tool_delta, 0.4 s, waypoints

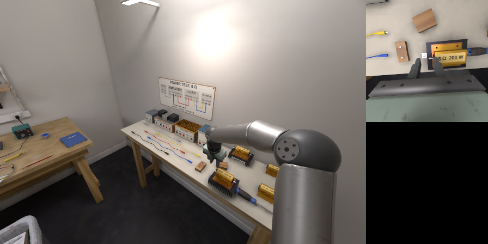R 176 560 564, 16 97 19, 77 0 -64, 30. Base. Camera 684, 0 47 88, 100 0 0

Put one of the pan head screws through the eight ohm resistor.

R500418528500476500500 B500500500
